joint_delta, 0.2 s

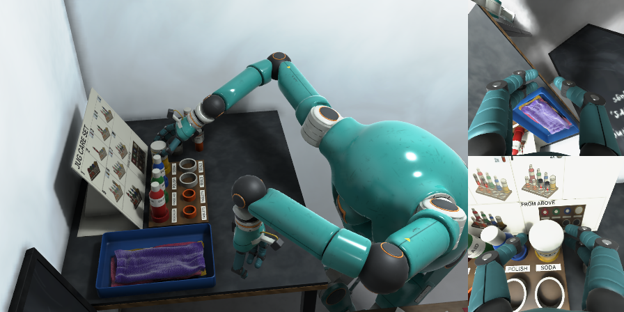R joints 138 130 -109 125 -128 52 -28, 515 -539 108, 72 -30 -62, -39 -92 0, 60, tips 0 -39 146, 12 38 147, -12 38 147. L joints 139 55 -80 91 -69 96 96, 523 77 164, 1 0 -100, 88 48 0, 24, tips 0 21 145, 12 -20 146, -12 -21 146. Torso joints 305. Base. Camera 900 772 1110, -35 -71 -61, -89 46 -3

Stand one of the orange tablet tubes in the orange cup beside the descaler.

R500512515513511512491501t500500500i500500500m500501500 L500500500501500500500501t500501500i500500500m500499501 B500500500
